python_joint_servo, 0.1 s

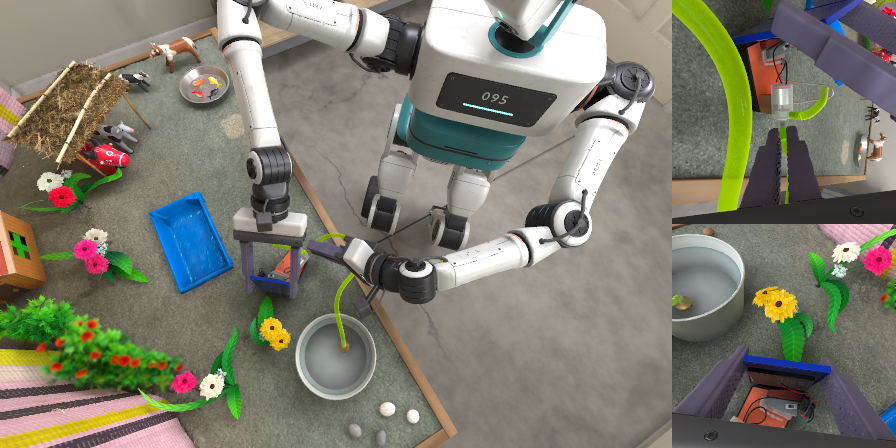R joints -35 126 24 107 -93 30 41, 591 -331 83, 65 11 -76, 16 -99 -1, 79. L joints 78 -10 -76 49 -64 60 33, 476 -274 56, -21 -80 -56, -9 -56 82, 8. Torso joints 222. Camera 693 -171 782, -36 -10 -93, -27 96 1
right.servo_j([-0.619, 2.201, 0.417, 1.872, -1.615, 0.532, 0.710])
right.gripper.move(0.079)
left.servo_j([1.361, -0.168, -1.322, 0.848, -1.113, 1.042, 0.571])
left.gripper.move(0.008)
torso.move(0.222)

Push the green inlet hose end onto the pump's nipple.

right.servo_j([-0.617, 2.199, 0.417, 1.877, -1.592, 0.544, 0.688])
right.gripper.move(0.060)
left.servo_j([1.358, -0.144, -1.329, 0.894, -1.126, 1.009, 0.598])
left.gripper.move(0.000)
